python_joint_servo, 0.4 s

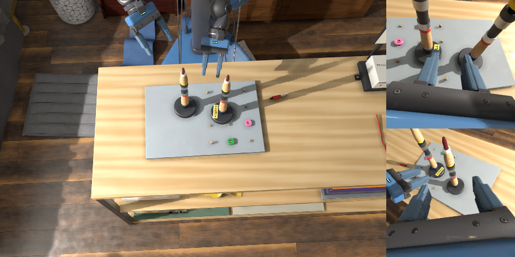R joints 24 -9 140 43 -98 138, 440 -210 307, 61 47 -64, 61 -79 0, 73. L joints -45 -9 109 -33 -54 -140, 470 -40 161, 80 -18 -57, -23 -97 0, 40. Torso joints 770. Base. Camera 1129 -135 1290, -37 2 -93, 5 100 0
right.servo_j([0.414, -0.154, 2.439, 0.748, -1.712, 2.408])
right.gripper.move(0.073)
left.servo_j([-0.792, -0.149, 1.894, -0.570, -0.949, -2.439])
left.gripper.move(0.040)
torso.move(0.770)
base.move(0.000, 0.000, 0.000)

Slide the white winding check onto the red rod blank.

right.servo_j([0.412, -0.151, 2.439, 0.747, -1.715, 2.412])
right.gripper.move(0.094)
